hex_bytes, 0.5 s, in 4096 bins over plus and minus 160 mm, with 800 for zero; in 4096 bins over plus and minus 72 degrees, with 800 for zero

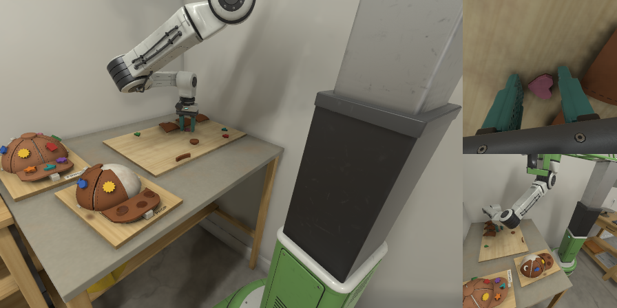R -176 427 1035, 0 100 0, -100 0 6, 41. Base. Camera 1304, 4 47 88, 100 -8 0

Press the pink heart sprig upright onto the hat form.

800800800800801807FC1800800800
